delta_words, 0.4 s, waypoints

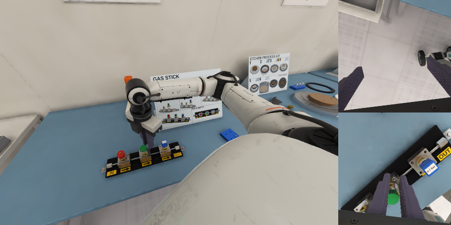R -90 426 280, 0 100 0, 83 0 -56, 19. L -547 161 -220, 0 100 0, 75 0 66, 128. Base. Head -41 41. Camera 1370, 0 66 75, 100 0 0

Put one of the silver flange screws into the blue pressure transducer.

R right 48 up 47 away 11 B500500500 E500500
